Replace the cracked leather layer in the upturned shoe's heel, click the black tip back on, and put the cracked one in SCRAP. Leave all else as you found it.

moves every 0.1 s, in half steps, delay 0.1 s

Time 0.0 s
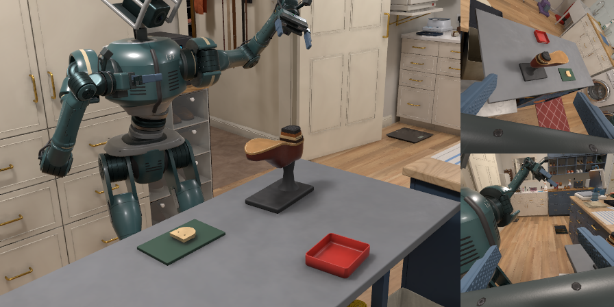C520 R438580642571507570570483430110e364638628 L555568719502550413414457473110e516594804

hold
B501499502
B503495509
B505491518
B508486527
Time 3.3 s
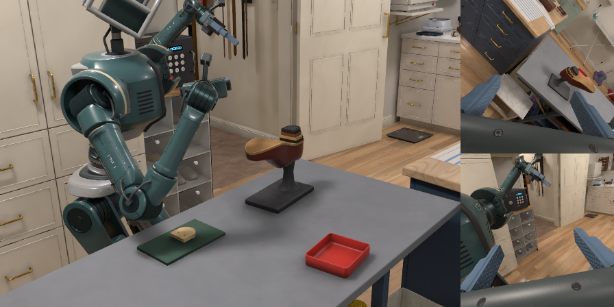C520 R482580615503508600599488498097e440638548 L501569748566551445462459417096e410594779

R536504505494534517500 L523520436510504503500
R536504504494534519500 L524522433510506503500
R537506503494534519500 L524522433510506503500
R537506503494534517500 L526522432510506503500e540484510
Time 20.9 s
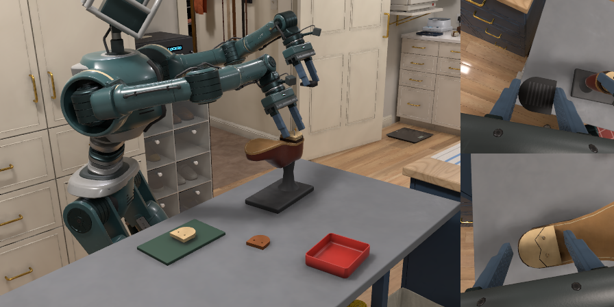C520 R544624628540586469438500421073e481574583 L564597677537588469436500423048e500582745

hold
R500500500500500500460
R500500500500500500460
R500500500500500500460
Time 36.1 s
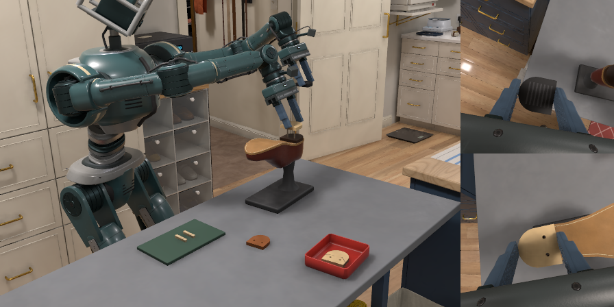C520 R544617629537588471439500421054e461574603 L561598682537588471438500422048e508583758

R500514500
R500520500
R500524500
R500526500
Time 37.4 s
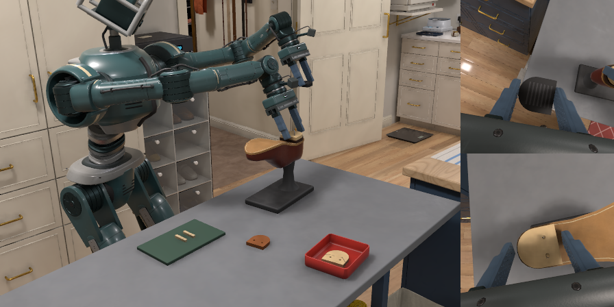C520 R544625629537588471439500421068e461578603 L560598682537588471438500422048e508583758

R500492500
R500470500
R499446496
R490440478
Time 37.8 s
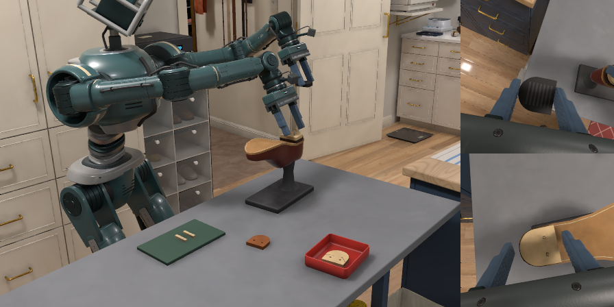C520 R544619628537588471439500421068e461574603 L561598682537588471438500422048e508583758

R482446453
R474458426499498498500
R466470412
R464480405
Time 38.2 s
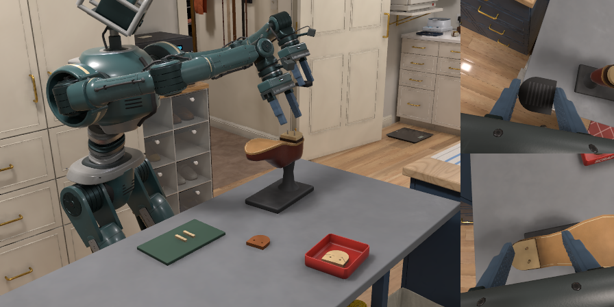C520 R540610617538588471439500421068e457570594 L560598682537588470438500422048e508583758

R463488403500498500500
R463496403
R465502402500498500500
R465512404
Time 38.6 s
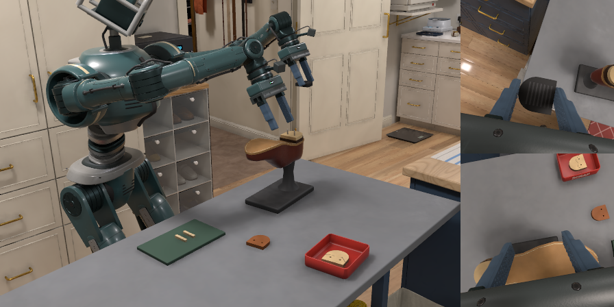C520 R530608592539588472440501420068e445569571 L560598682537588470438500422048e508583758

R464520407500498500500
R464528407
R465536408497500499500
R466548412497498499500
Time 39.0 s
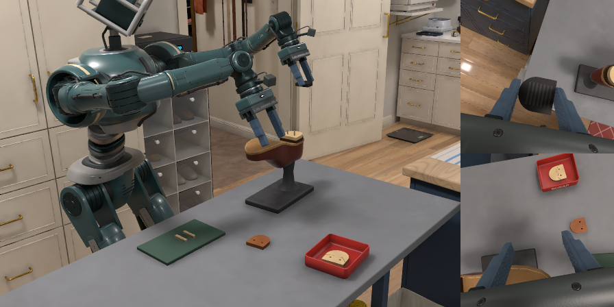C520 R524613575539588472441501419068e436573560 L560598682537588470438500422048e508583758

R471556419
R475568428
R478576436
R481586450499498498500
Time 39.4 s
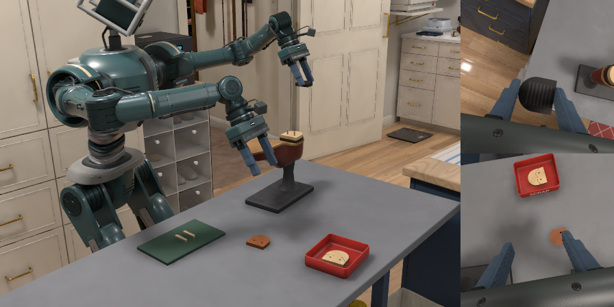C520 R517628556540587472442500418068e423582550 L560598682537588471438500422048e508583758

R484592459
R489596470e489536494
R495594481500498500500
R496578491
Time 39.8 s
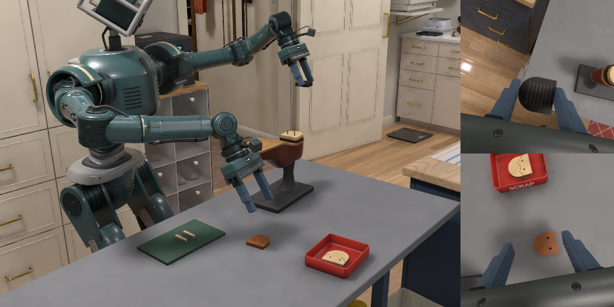C520 R514647549541587472443500418068e419589548 L560598682537588471438500422048e508583758

R499554496
R500528500
hold
hold
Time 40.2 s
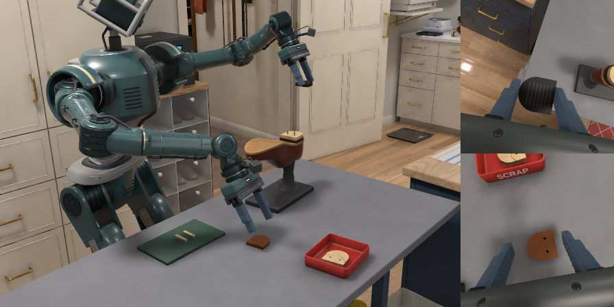C520 R514657549541587473444501417068e419594548 L560598682537588471438500422048e508583758

R500498500
hold
hold
hold
R500498500
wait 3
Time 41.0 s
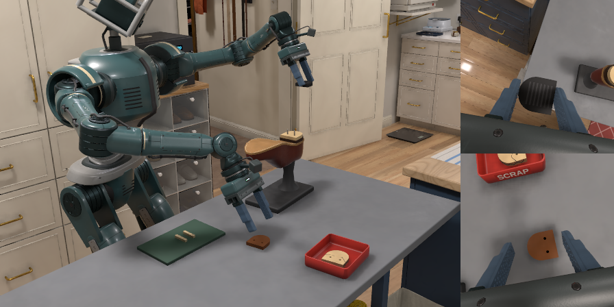C520 R514656549541587473444501417068e419594548 L560598682537588471438500422048e508584758

R500520500498500501500
R500538500
R500544500
R500540500
R500534500499500498500
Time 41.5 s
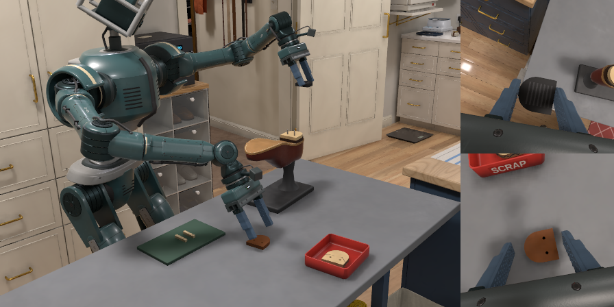C520 R514663549541587472444500417068e420597549 L560598682537588471438500422048e508584758

R500526500
R502514499
hold
hold
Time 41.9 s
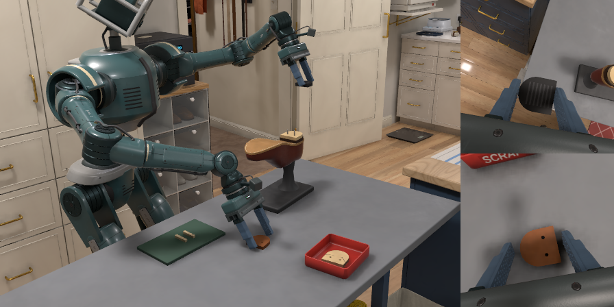C520 R514669549541587472444500417068e420600550 L560598682537588471438500422048e508584758

hold
R498500501500500500460
R500500500500500500460
R500500500500500500460
R500500500500500500460
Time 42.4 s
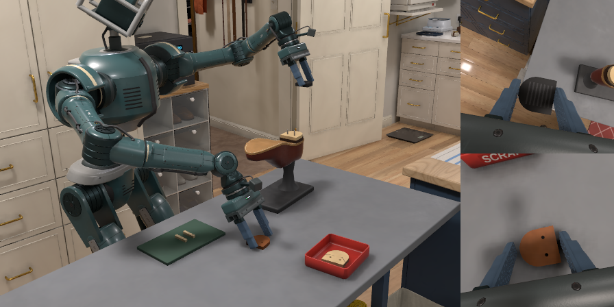C520 R514669549541587472444500417057e420600550 L560598682537588471438500422048e508584758

R500500500500500500490
R500500500500500500490
R500494500500500500490
R500482500
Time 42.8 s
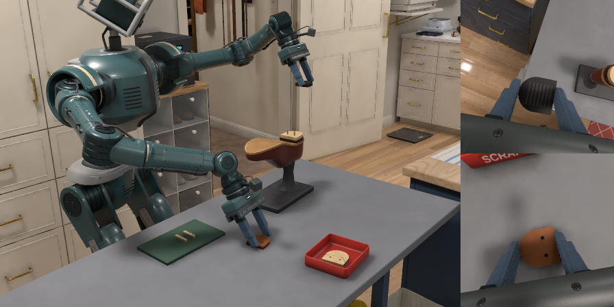C520 R514668549541587472444500417050e420600550 L560598682537588471438500422048e508584758

R500460500
R501434502e495466493
R500414506e500454494
R501402508500502500500
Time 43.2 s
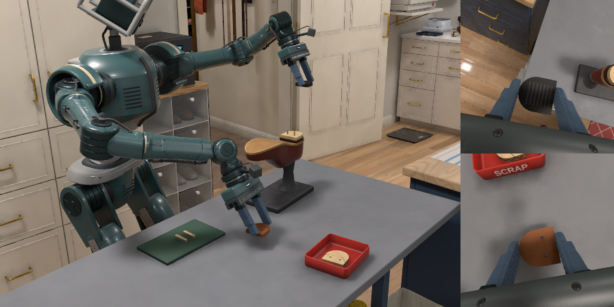C520 R514657549542586472444500417050e419596549 L560598682537588471438500422048e508583758

R501400515
R504398522501502502500
R508400531
R509404541500502500500
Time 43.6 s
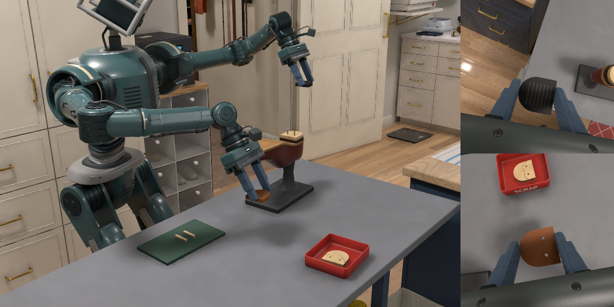C520 R515633554541587471443500418050e420584549 L560598682537588471438500422048e508583758

R511412551
R513418561500502500500
R515432573
R518444585e543462535
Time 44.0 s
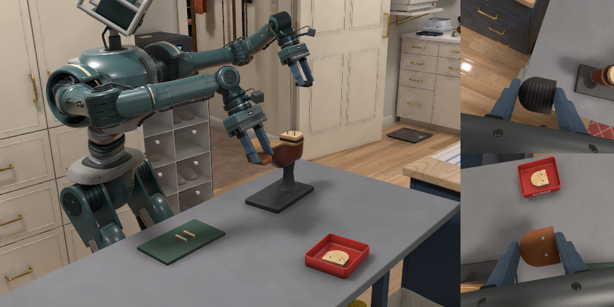C520 R518615567541587471442500419050e427575553 L560598682537588471438500422048e508583758

R520460593500502500500e548466542
R522474597
R521486601500502500500
R521496601
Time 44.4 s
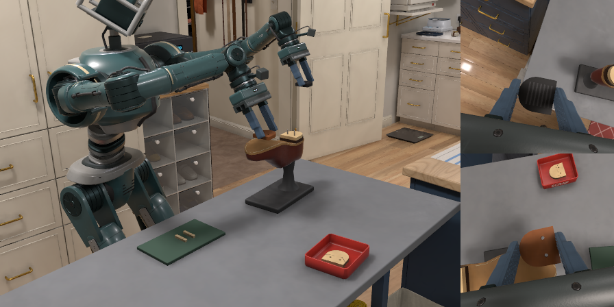C520 R522608588540587470440500420050e438570564 L560598682537588471438500422048e508583758

R521504601
R522508603502502499500
R523512600
R523516600
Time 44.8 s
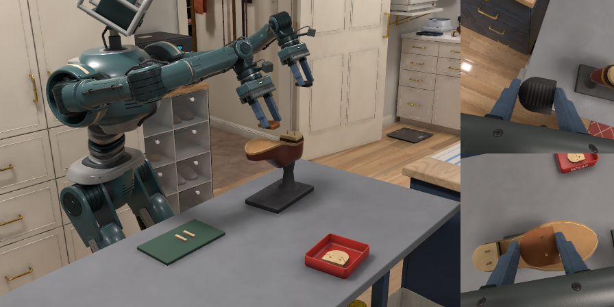C520 R527610611540587470439500421050e449569578 L560598682537588471438500422048e508583758

R521518601500502500500
R521518599
R518514587
R512506566
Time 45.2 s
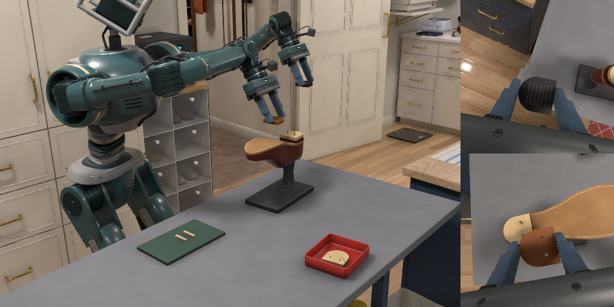C520 R532613632539587469438500421050e458570595 L560598682537588471438500422048e508583758

R507502540
R504500516
hold
hold
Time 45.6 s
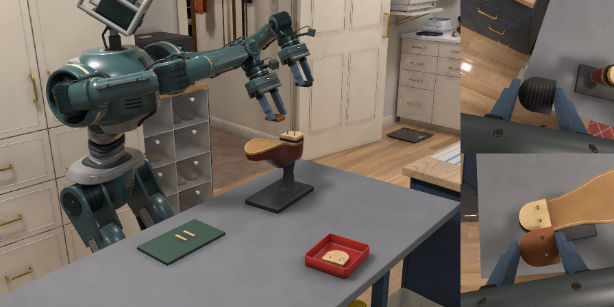C520 R533613637540586469438500421050e459570600 L560598682537588471438500422048e508583758

hold
R513500489
R527500477
R540504470
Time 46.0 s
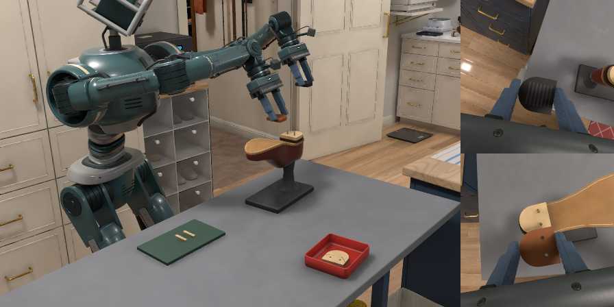C520 R535613635540587469438500421050e459570600 L560598682537588471438500422048e508583758

R543506467500500500500
R536512471
R524516480
R512518491
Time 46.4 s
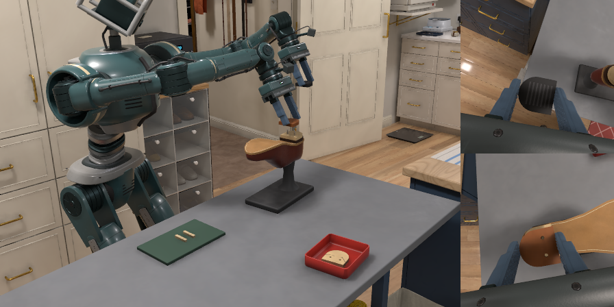C520 R543615629539587469438500421050e460572602 L560598682537588471438500422048e508583758

R504514499
R500512500
R500514500
R499522498
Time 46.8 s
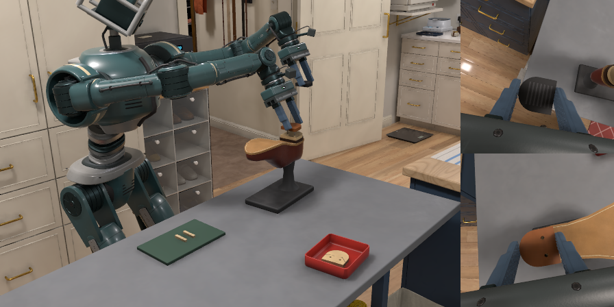C520 R544619628539587469438500421050e461575602 L560598682537588471438500422048e508583758

R500526500
R500518500
hold
hold
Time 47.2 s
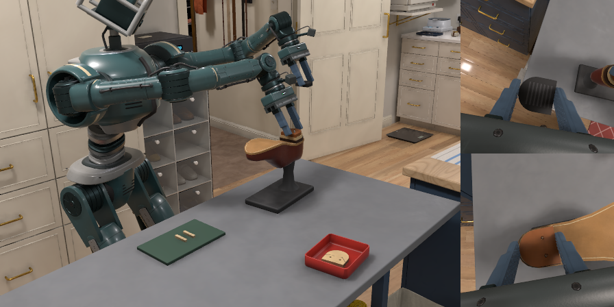C520 R544623628540586469438500421050e461576602 L560598682537588471438500422048e508583758

R500502500500500500516
hold
hold
hold
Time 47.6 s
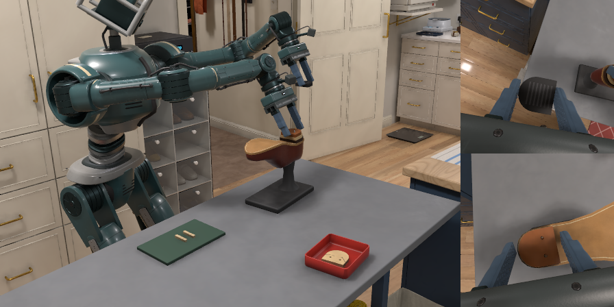C520 R544623628540586469439500421066e461577602 L560598682537588471438500422048e508583758

R500488500
R500468500
R488454496
R466450489
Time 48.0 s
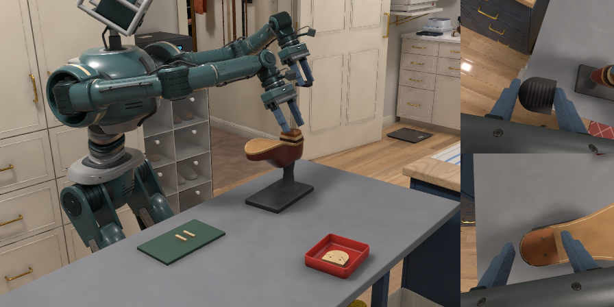C520 R543617628540586469439500421066e460574601 L561598682537588471438500422048e508583758

R443458481 L494502490
R423472472 L482508470
R411484468 L471518447
R404492468 L460524430
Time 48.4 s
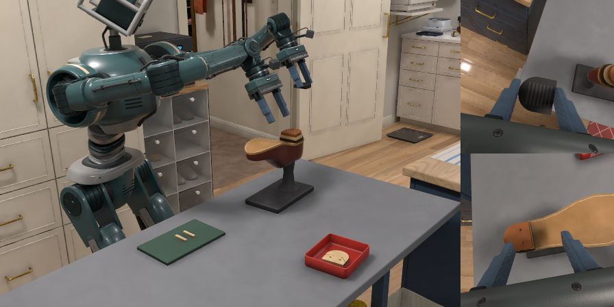C520 R527610623540586469439500421066e454569585 L557600676537588471438500422048e509584755

R404496468 L454526419
R404498466 L451528416
R404498466 L451528416
R404500468 L451528416500500500500e521496436
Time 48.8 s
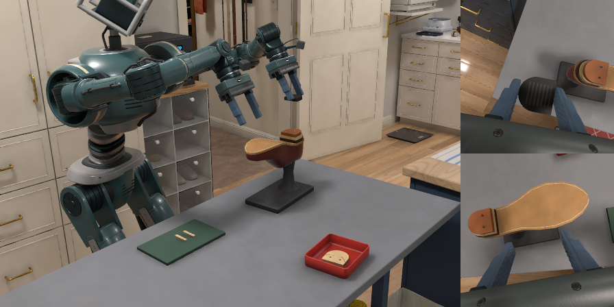C520 R509609616540586469439500421066e446568573 L548605660537588471438500422048e513585747

R406500467 L451526416e519500433
R407498469 L453526417e516502425
R419496473e446484461 L458526428500500500500
R438498479e451472472 L469516446
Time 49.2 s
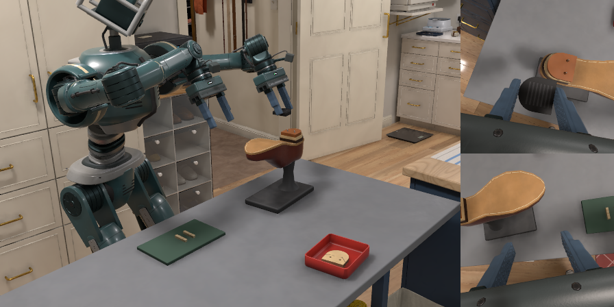C520 R487609609540586469439501421066e431566559 L536612640537588471438500422048e518585729

R462498489e469478486 L482510469
Re488488496 L493504488500500500500
R497500499
hold
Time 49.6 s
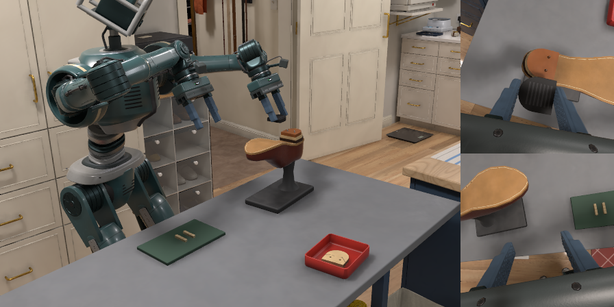C520 R482608607539587469438500421066e427563557 L533613636537588471438501422048e518585724

R500500500
L507500495
L520500484
L530500471500502500500
L536502465501502497500
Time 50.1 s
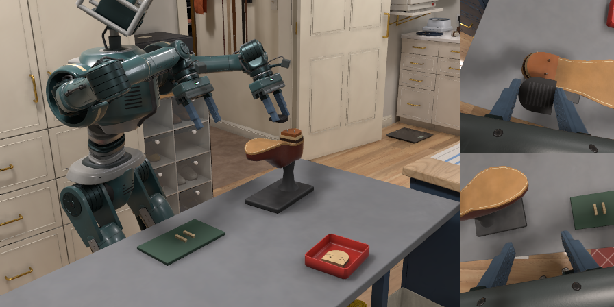C520 R482608607539587469438500421066e427563557 L536613634537588471438500422048e519585721

L535506467501502497500
L527512477
L516516485500502500500
L507514495
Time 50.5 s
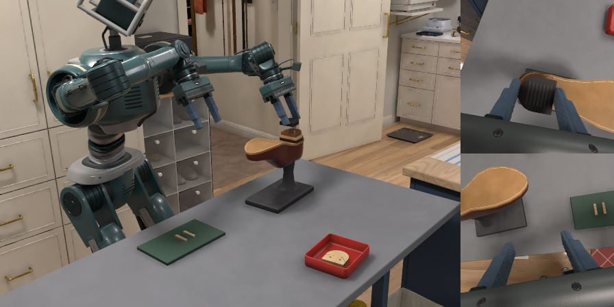C520 R482608607539587469438500421066e427563557 L542615628538588471437502422048e519586717

L502512499
L498514501
L498516501
L500518500
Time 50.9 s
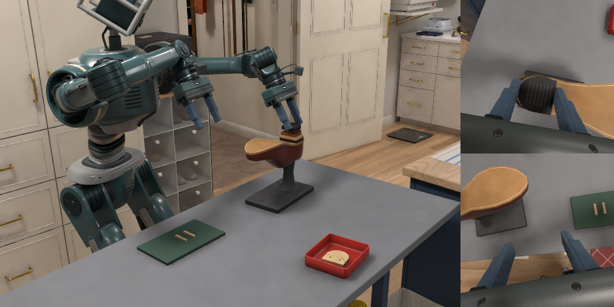C520 R482608607539587469438500421066e427563557 L543618627538588471436502423048e519587716

L501520502501500502500
L501528502503500503500
L501538502506500504500
L501548502
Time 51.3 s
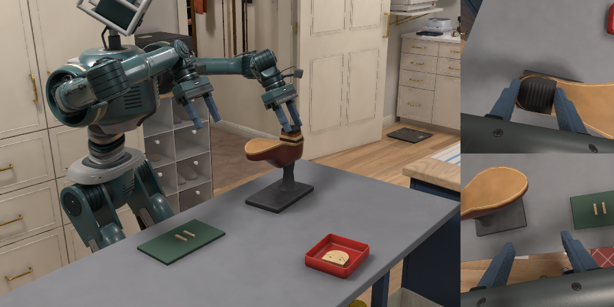C520 R481608608539587469438500421066e427563557 L543620627537588470436501423048e519588717

L503552501508500505500
hold
hold
L503538501506500504500
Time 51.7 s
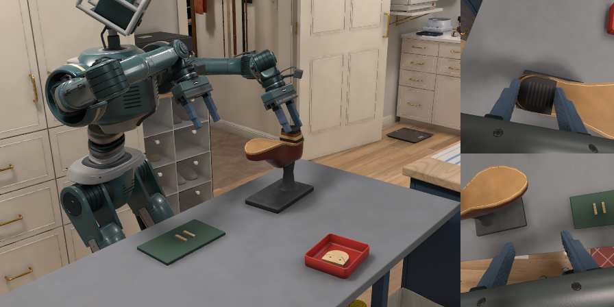C520 R481608608539587469438500421066e427563557 L543620627538588470436501423048e519589717

L503522501505500502500
L503508501
L503496501502500499500
L503492501
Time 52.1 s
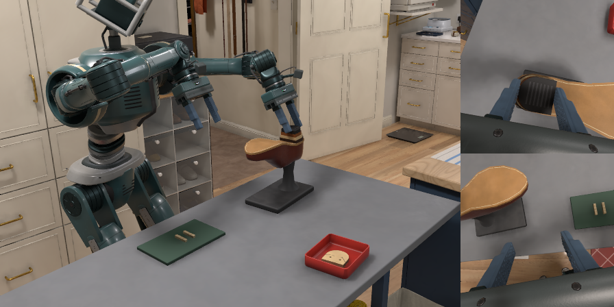C520 R482608607539587469438500421066e427563557 L543620627537588470436501423048e519588717

hold
hold
hold
L503492501501500497522
hold
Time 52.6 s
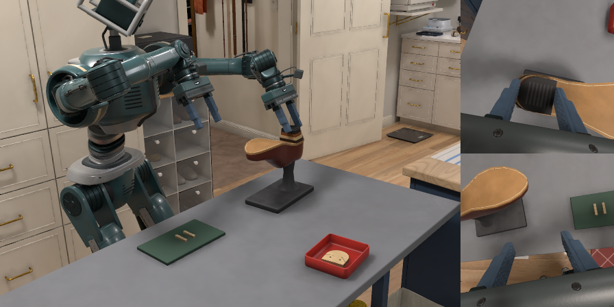C520 R482608607539587469438500421066e427563557 L543620627537588470436501423049e519588717

L498498501500500500500
hold
L500498500
L500486500
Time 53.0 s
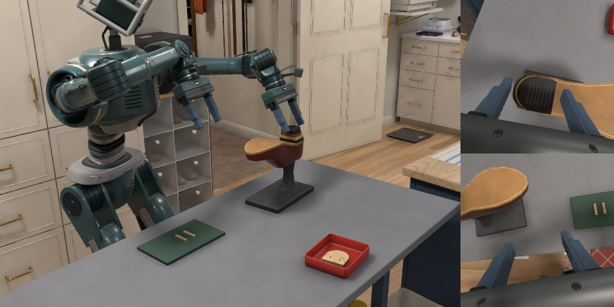C520 R482608607539587469438500421066e427563557 L543619627538588470436501423070e519588717

L498472501499500498500
L488454509492500490500
L476438520485500482500
L465434531481500477500
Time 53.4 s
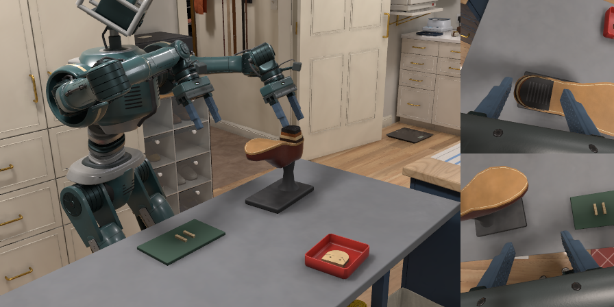C520 R482608607539587470438500421066e427563557 L542613628540586468436501423070e519586718

L462440534480500476500
L468452527484500480500
L477468517491500486500
L488484509495500493500
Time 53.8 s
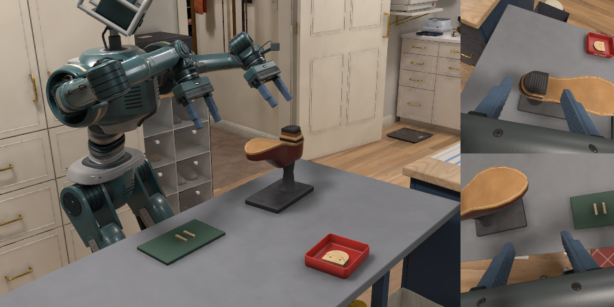C520 R482608607539587469438500421066e427563557 L534599635555572456437501423070e518583729

hold
hold
hold
hold
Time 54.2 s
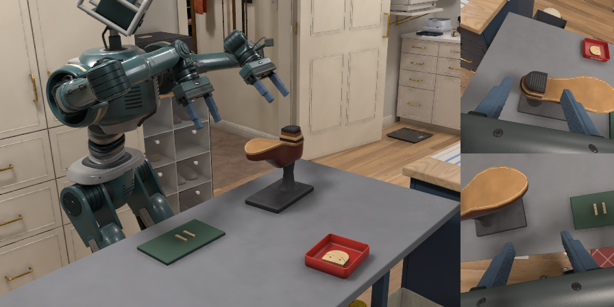C520 R482608607539587469438500421066e427563557 L533597636556570455437501423070e518583730

hold
L500500500
hold
hold
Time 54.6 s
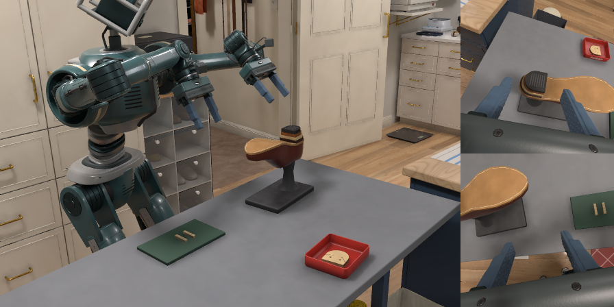C520 R482608607539587469438500421066e427563557 L533597635556570456437501423070e518583730

hold
hold
hold
hold
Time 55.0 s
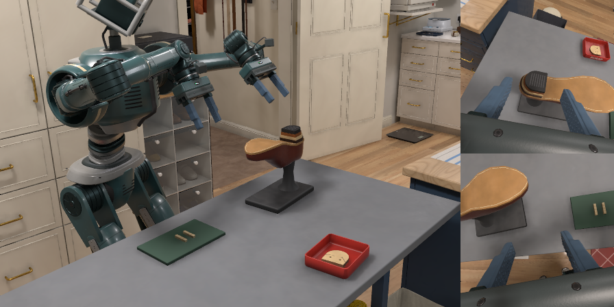C520 R482608607539587469438500421066e427563557 L533597635556570456437501423070e518583730

done
